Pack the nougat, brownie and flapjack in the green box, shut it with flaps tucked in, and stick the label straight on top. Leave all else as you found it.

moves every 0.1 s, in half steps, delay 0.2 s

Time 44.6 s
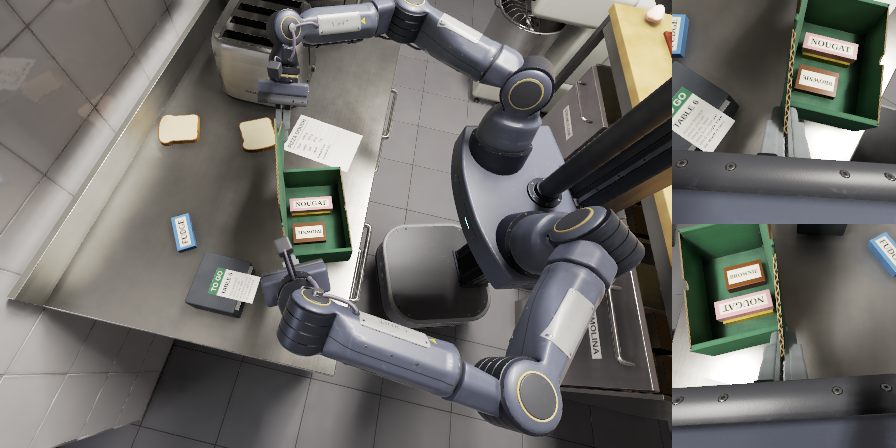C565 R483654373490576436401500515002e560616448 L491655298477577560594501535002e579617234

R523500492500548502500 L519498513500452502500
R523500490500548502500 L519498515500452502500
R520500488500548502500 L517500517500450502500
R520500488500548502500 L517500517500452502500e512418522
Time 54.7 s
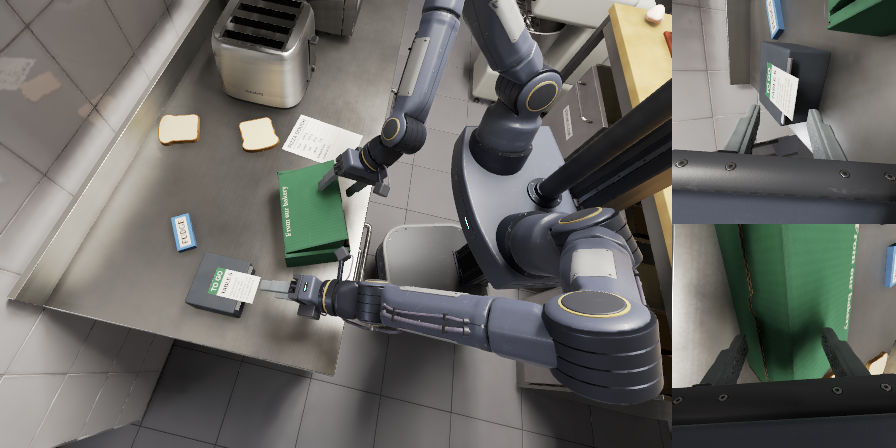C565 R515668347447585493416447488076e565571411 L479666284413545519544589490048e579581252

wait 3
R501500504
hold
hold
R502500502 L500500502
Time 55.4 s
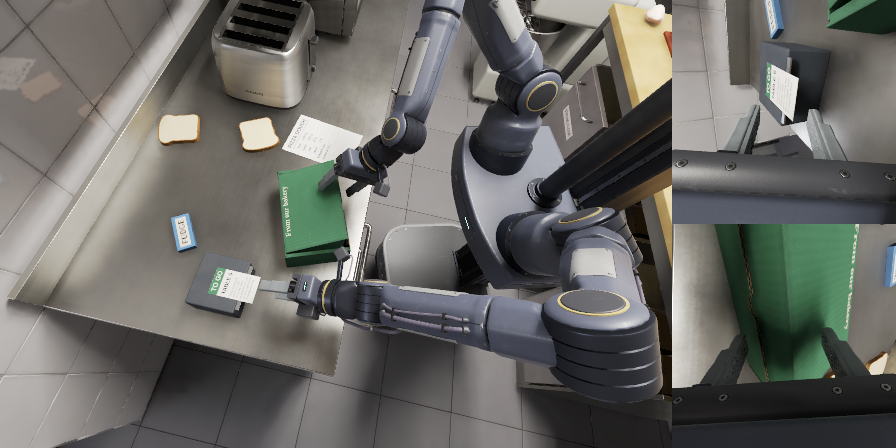C565 R514668347447585493416447488076e565571411 L479666284413545519544589490048e579581252

R504510501498500502500 L485506505
R508522501499500504500 L469514508500502500500e475524509
R508530501499500506500 L461518509
R509534503499500506500 L461518509
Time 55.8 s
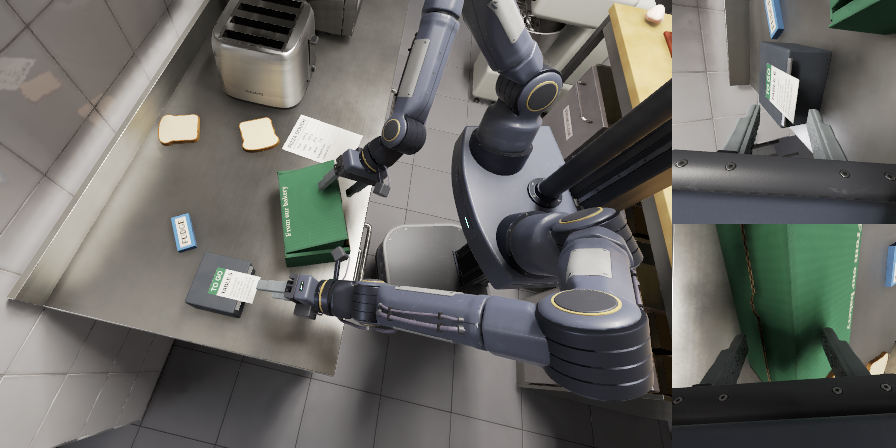C565 R515670348446584493417445489076e565572411 L476668285413545520544589490048e576583253

R507532503499500504500 L465516510
R505526503499500504500 L471512509
R502522502 L483508505
R502520502500500502500
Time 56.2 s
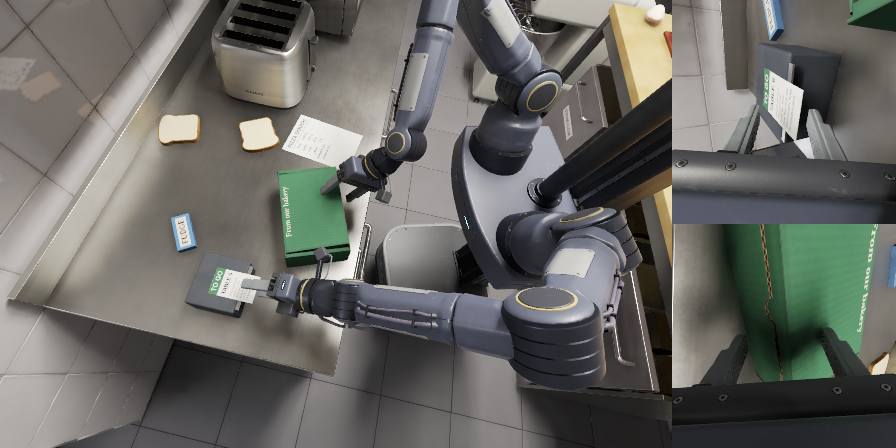C565 R516676348442581492420441489076e562575409 L468672287413545520544589490048e571589255

R502516502
R502516502498500500500
R502512502
L502498502500500500460
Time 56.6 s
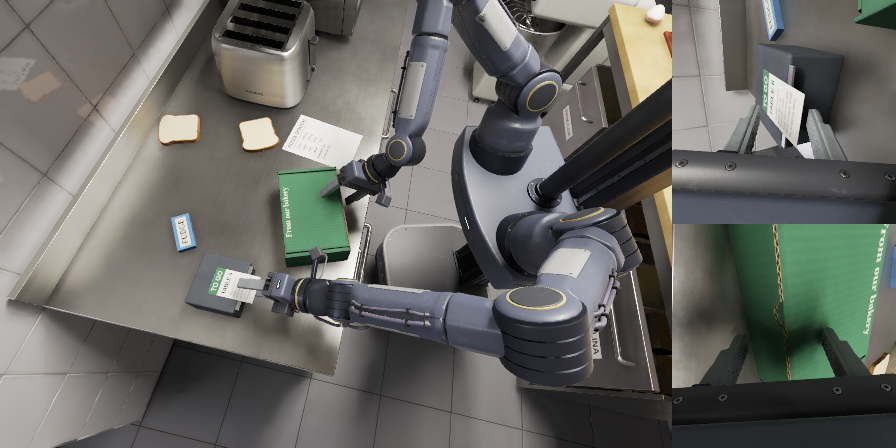C565 R516679348440580492421440489076e560577408 L467672287413545520544589490048e570590255

R502508502502500498500 L502498502500500500460
L502498502500500500460
L500498500500500500460
L500498500500500500470
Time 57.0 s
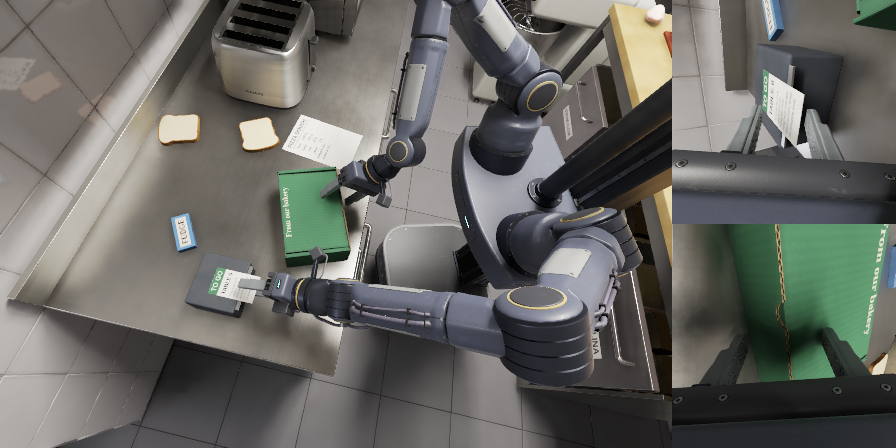C565 R516680348439579492422438489077e559578408 L467672287413545520544589490037e570590255

hold
L502498502
hold
hold
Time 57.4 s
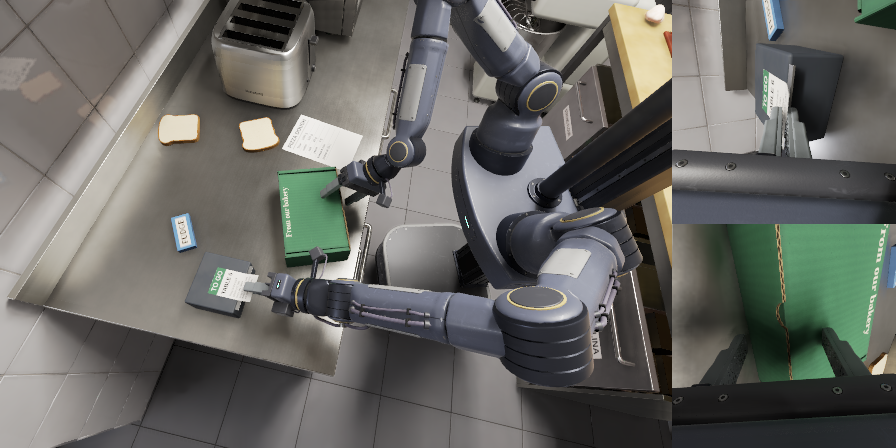C565 R516680348439579492422438489077e559578408 L467672287413545520544589490000e570590255

hold
R502488502 L500484502
R503464504e517480515 L498470502
R502438502 L496458503
R501432504497500494460 L496456503
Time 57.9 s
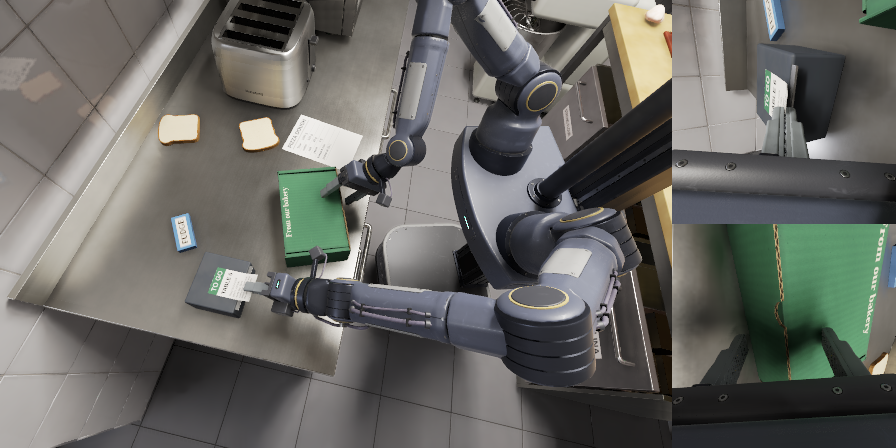C565 R515677348440580492421439489076e561576409 L466669287413546520544589490000e571588256

R487444508483500485460 L497440505
R471462517469500475460 L502432512500498500500
R461478523460500469500 L525444540500492500500
R459484522458500467460 L553468568500488502500
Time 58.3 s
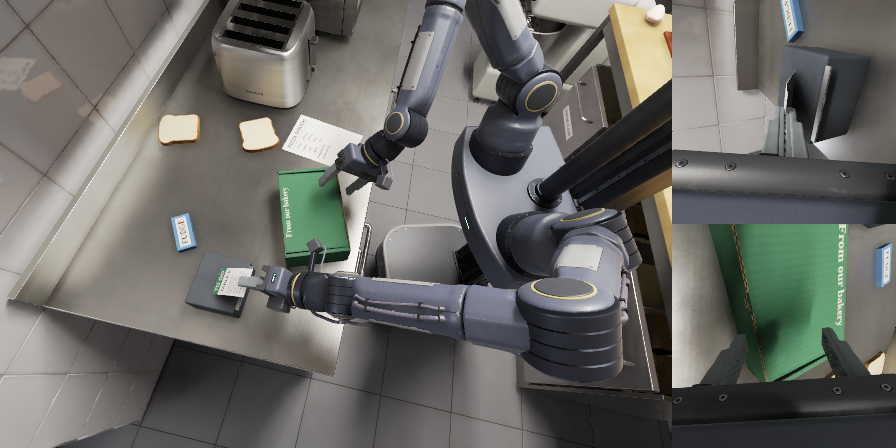C565 R514666349447583485416445494076e567570414 L465660288413545520544589490000e573584257

R458488524456500467460 L570486583500484502500
R459486522456498467463 L574498586500480500500
R459484522455498465500 L577502588498480500500
R461484521458498467500 L578502586498480500500
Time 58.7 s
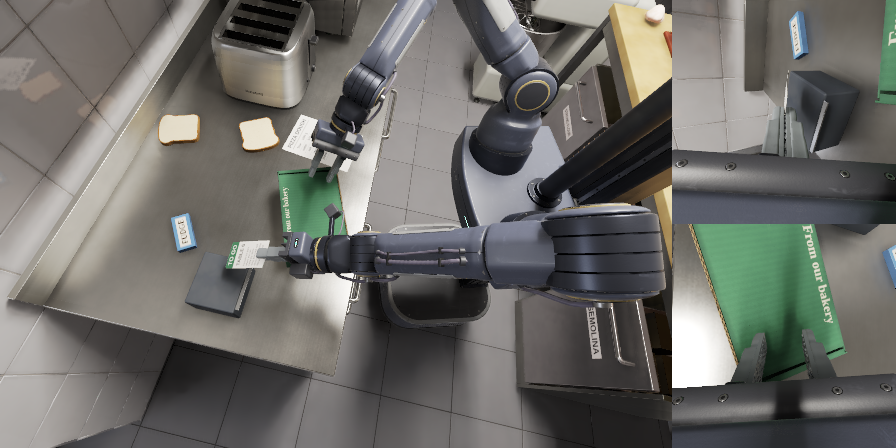C565 R504663354468585459406468509035e567579433 L477654302411545512544589495000e576569273

R465484518462498470500 L578502586500480500500
R472486515467498475500 L579502588500482502500
R485492509481500485500 L576504584500482502500e515492597
R496496501493500495500 L571504579500482500500
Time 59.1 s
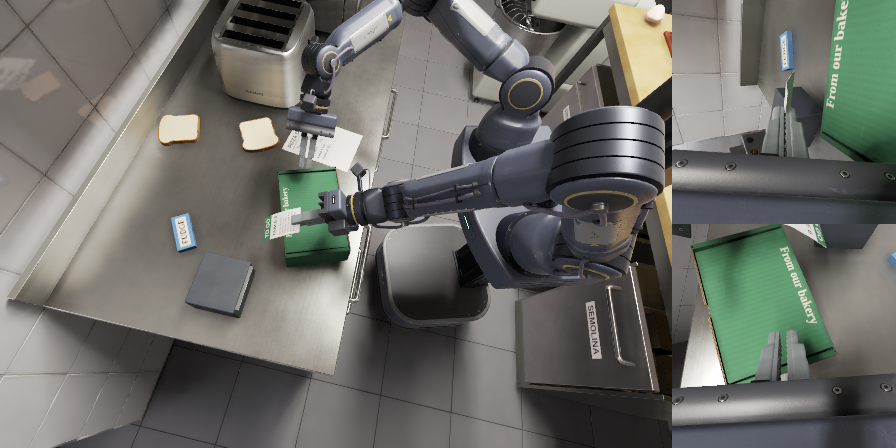C565 R495659359489572432401497513006e562606447 L495654323410544498544590502000e580561300

R504498497 L558502561500486500500
R504500497 L540502540500492500500
L520500519500496500500
hold
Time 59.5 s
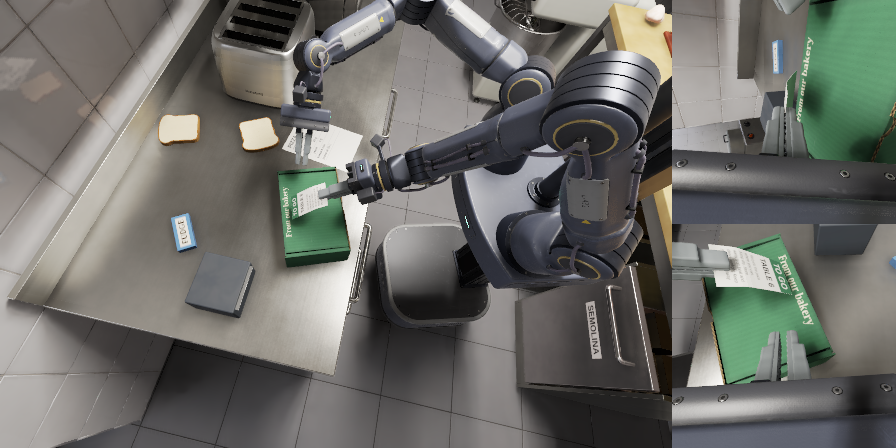C565 R494659359491570429401500513006e562608447 L506655336411544489543590506000e583560313

hold
L502500498
hold
R504498497 L502500498
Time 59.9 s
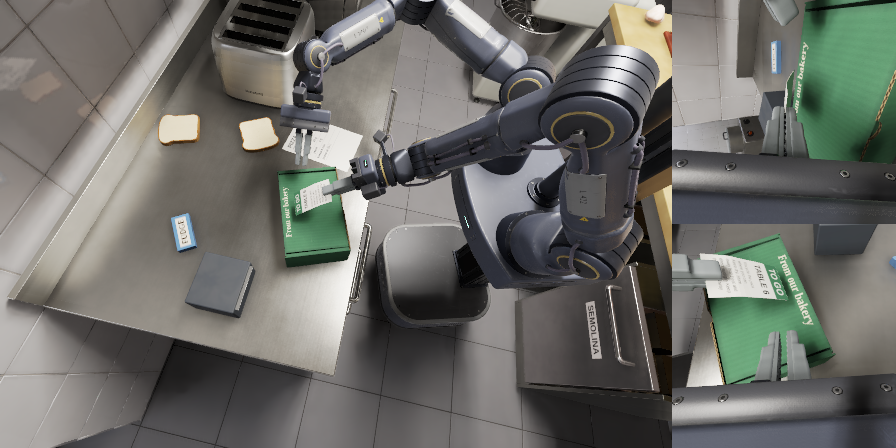C565 R494659359491570430401500513006e562608447 L508655338411544488543590506000e584560316

R503498495 L501500496
hold
L502498498
hold
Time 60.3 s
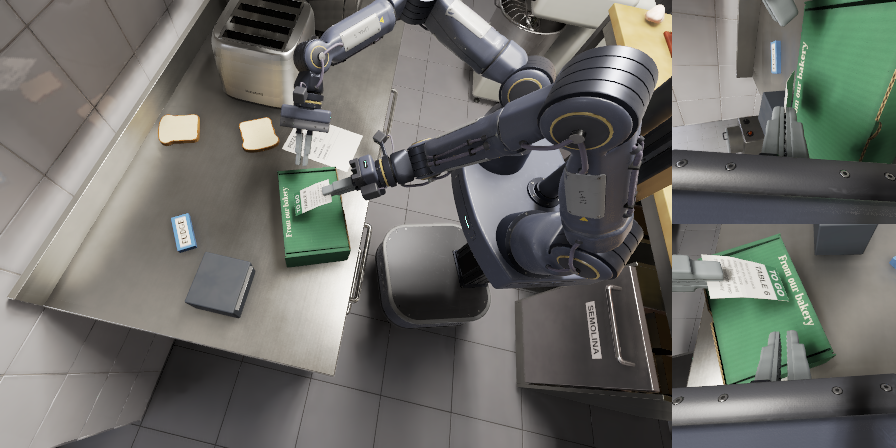C565 R494659359491570430401500513006e562608447 L507655338411544488543590506000e583560316

hold
L502512498
R501500496 L502526498
R502506479 L502534498
R503512459 L504534497
R503520435 L508532499
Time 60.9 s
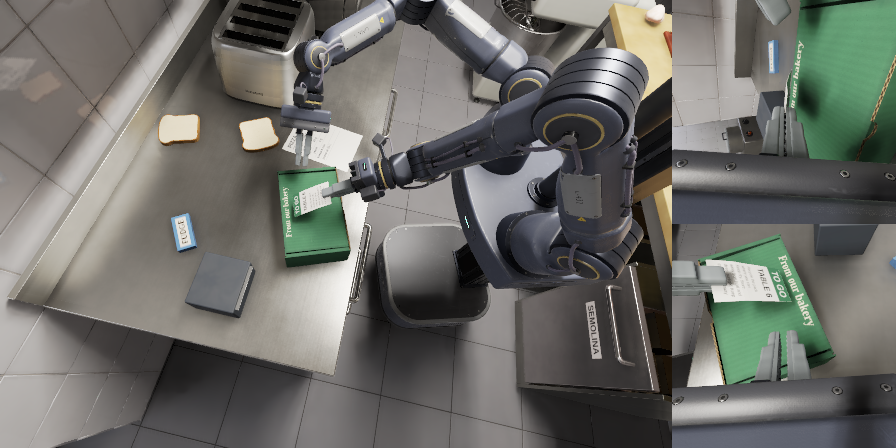C565 R494659358491570430401500513006e561608446 L507659338411544488543590506000e580563318

R501528416 L512528498
R501530414 L512522500
R500528423 L510518500
R503524449 L510518500
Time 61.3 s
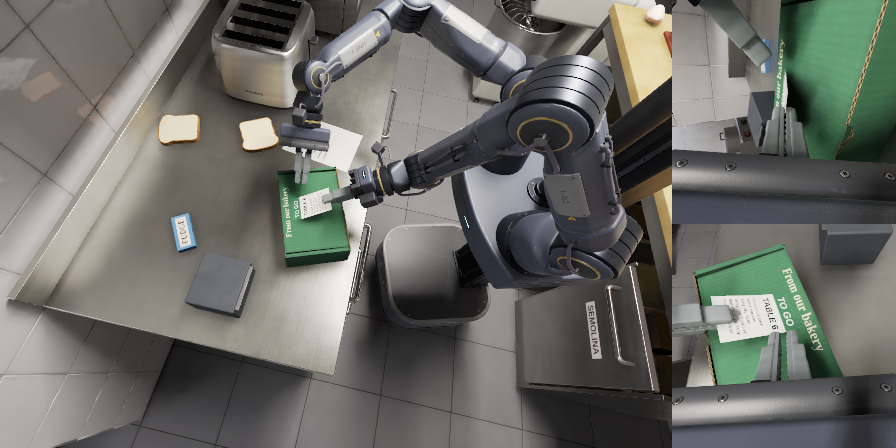C565 R494663346491571430401500513006e556610440 L508665338411544488543590506000e577567320

R504522475 L508518499
R501520494 L506508499
R502522498 L504502499500500500513
R502514500
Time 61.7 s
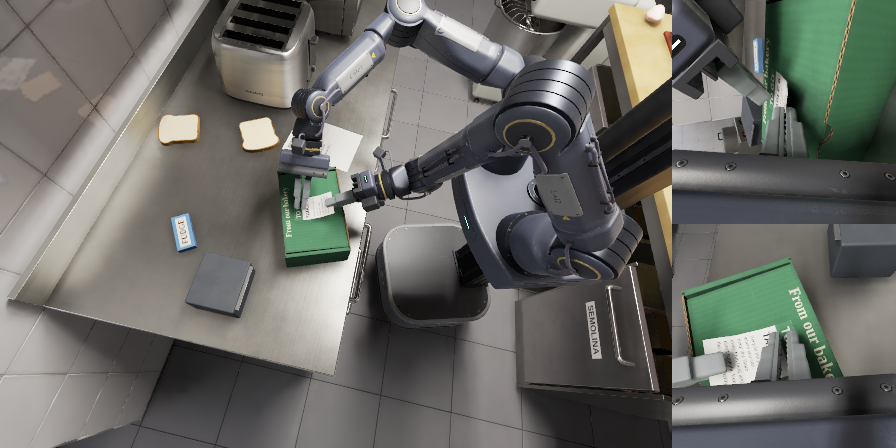C565 R494670334491571430401500513006e552614432 L510669338411544488543590506000e575570322

hold
L502498500
hold
hold
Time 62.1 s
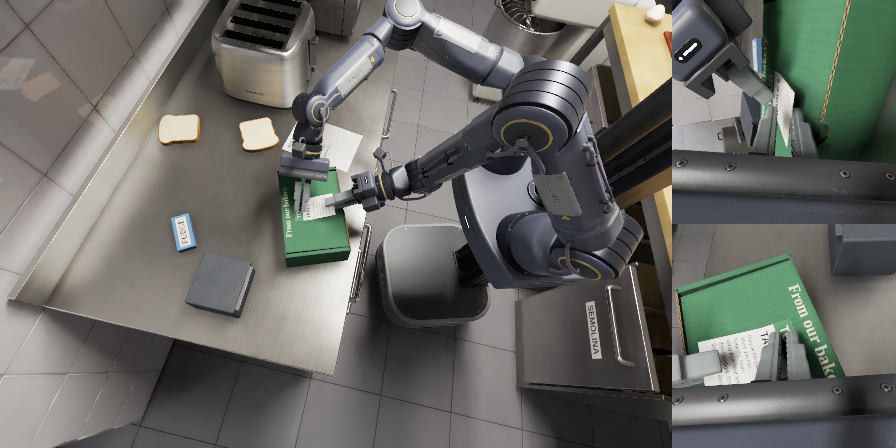C565 R494671334491570429401500513006e552615432 L510669338411544488543590506014e575570322

hold
L516498501
L531496501500500500517
L538492495500502498500
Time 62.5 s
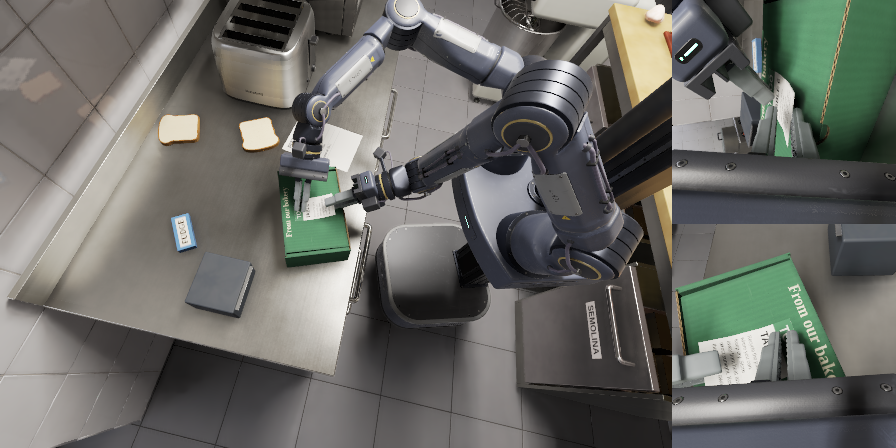C565 R494671334491570429401500513005e552615432 L510669338411544488543590506014e575570322

R502506500 L538486483499504496500
R502496500 L535474459501512492500
R508488501 L533464433500520486500
R533488502 L534458417499522484500
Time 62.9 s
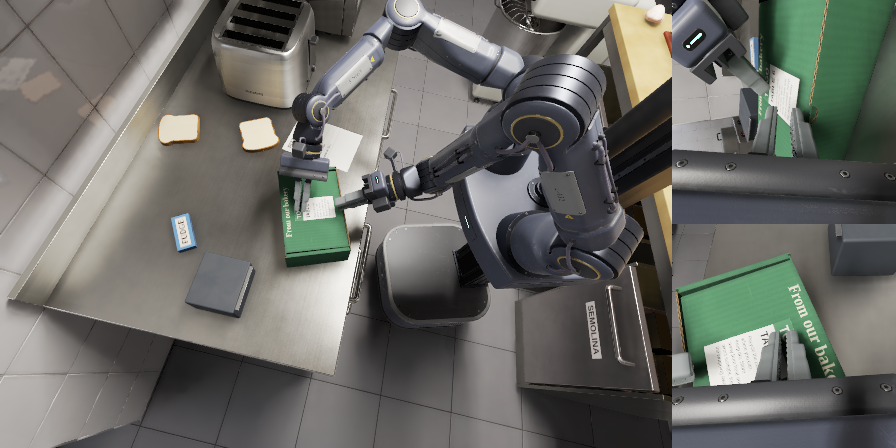C565 R494671334491570429401500513005e552615432 L517668337411545489545589505014e578567321

R556494506 L536458418499522484500
R546508506 L539458420501522484500
R519518503 L536462427501522484500
R504514499 L528470438500518486500
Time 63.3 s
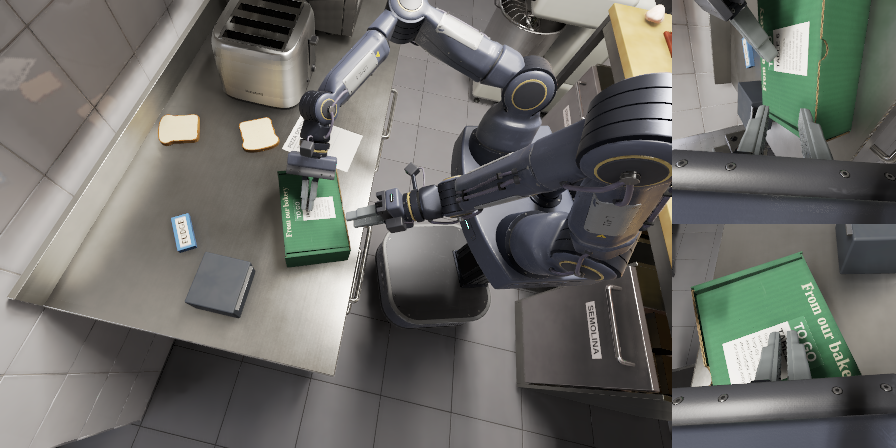C565 R500670335491571430401500513006e554611436 L524660321416555503555584497031e589554297

L519480458499512492500
R500496500 L508488478499506496500
R506488499
R531488503
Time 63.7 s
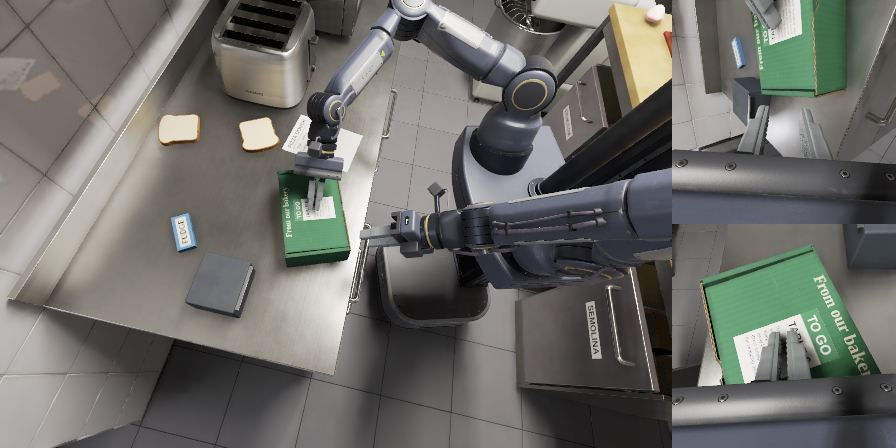C565 R502672335490570430401500513005e554612437 L530653308423562513561578489031e606548279

R556496506
R544508506e513482514
R519516503
R504514499
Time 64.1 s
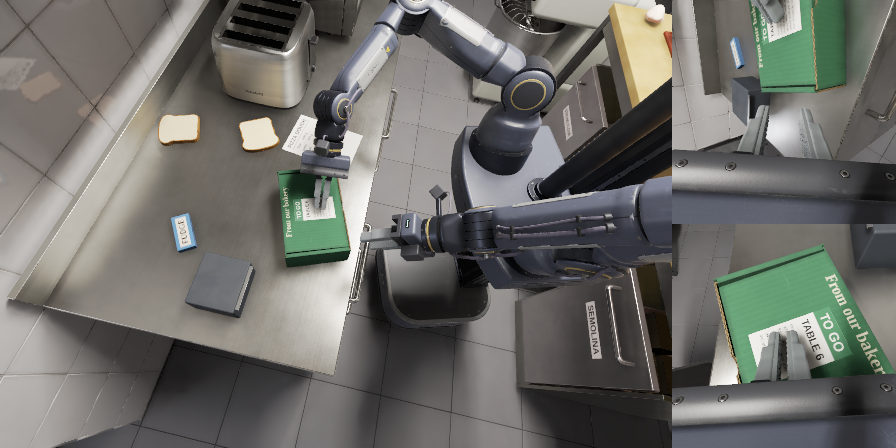C565 R509671336491571430401500513006e557607440 L530653308423563514562578489031e608548278

hold
L502500500
hold
R502506500
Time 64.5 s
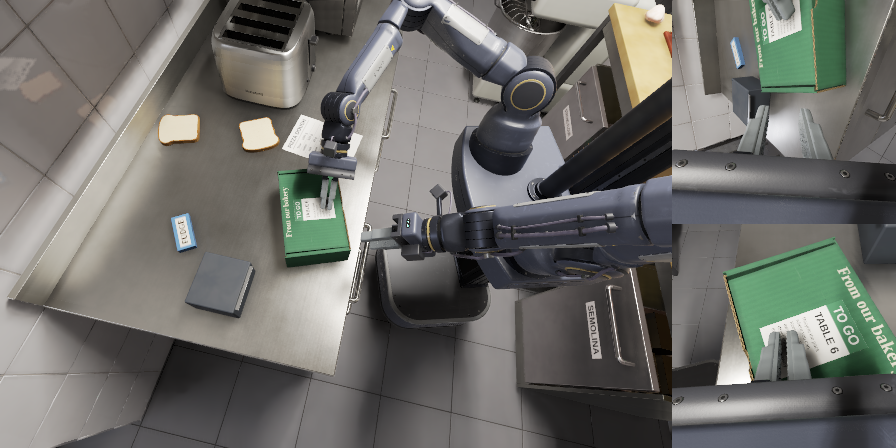C565 R510672336490570429401500513005e557608440 L530653308423563514562578489031e608548278

R502492500
R501474504502500500534
R495454519
R489446539
R482444558
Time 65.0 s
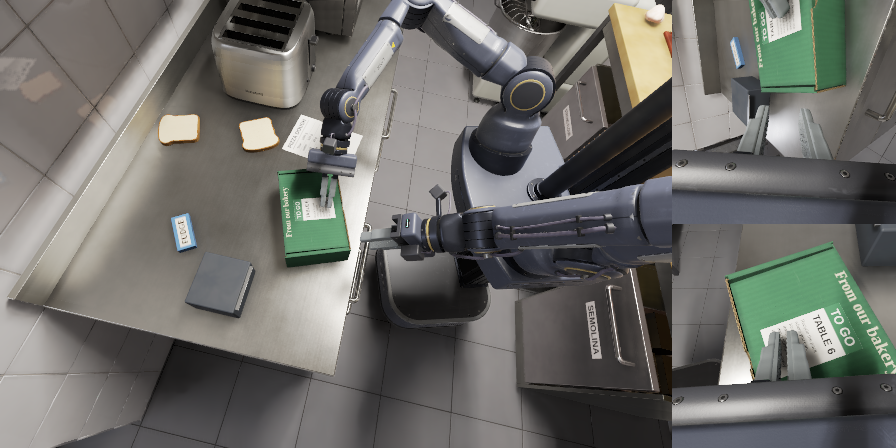C565 R510668337491571430401500513006e558606440 L530653308423563514562578489031e608548278

R478448569
R476454573
R478456569
R483466552
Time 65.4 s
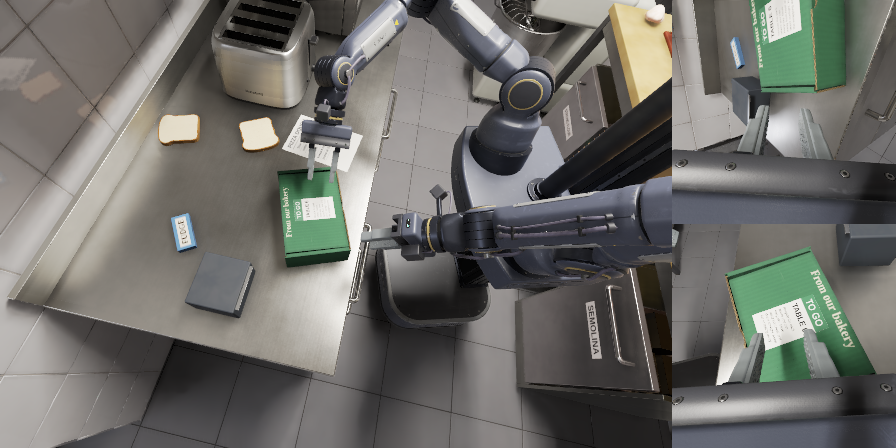C565 R504656352490571430401500513039e564603449 L530653308423563514562578489031e608548278

R490476534
R495486517
hold
hold
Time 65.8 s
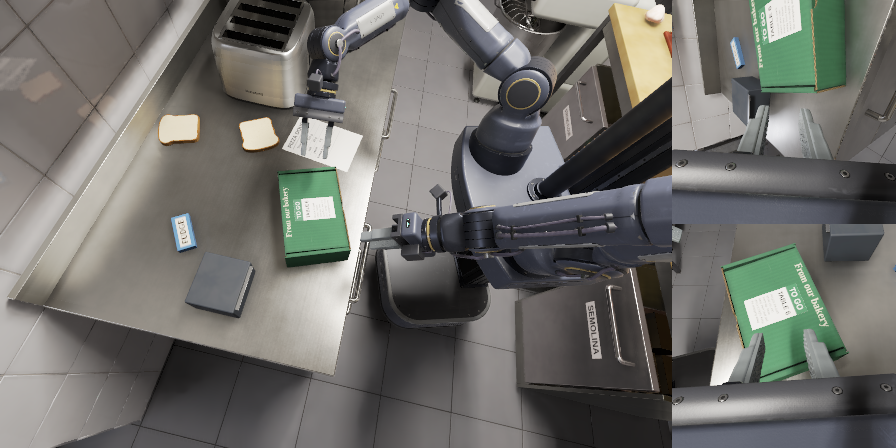C565 R501651360491571430401500513039e567602452 L530653308423563514562578489031e608548278

hold
hold
hold
hold
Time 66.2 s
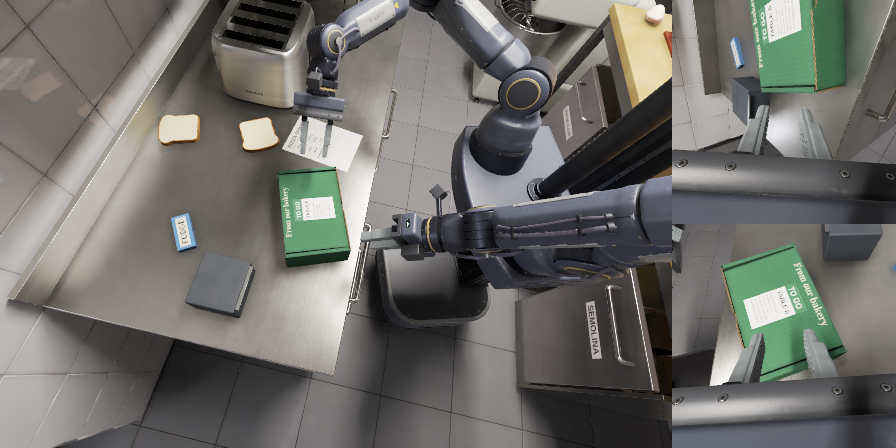C565 R501651360491571430401500513039e567602452 L530653308423563514562578489031e608548278

hold
hold
hold
hold
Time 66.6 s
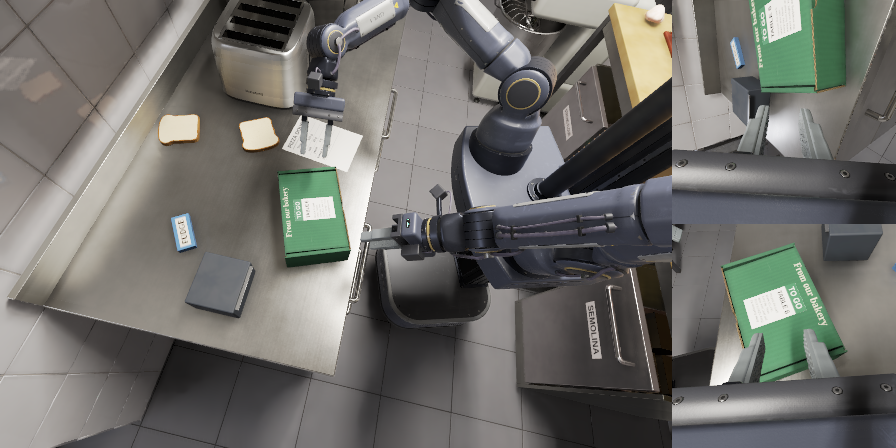C565 R501651360491571430401500513039e567602452 L530653308423563514562578489031e608548278

done
